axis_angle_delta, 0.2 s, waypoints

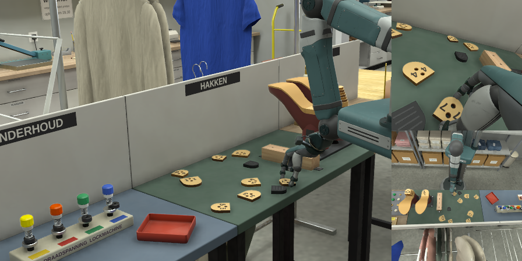R 428 152 816, 4 35 -94, 99 -12 0, 29, tips 14 16 124, 15 76 126, 6 44 69. Base. Camera -925 1005 1440, 89 -36 -28, -39 -92 -4

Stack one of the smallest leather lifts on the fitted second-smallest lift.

position: 0.0 -0.1 -0.1; rotation: 0.70 -0.14 -0.70 13.6; gripper: 1.4; thumb: 0.1 0.4 0.0; index: 0.0 -0.4 0.0; middle: 0.0 0.0 0.0
base: 0.0 0.0 0.0
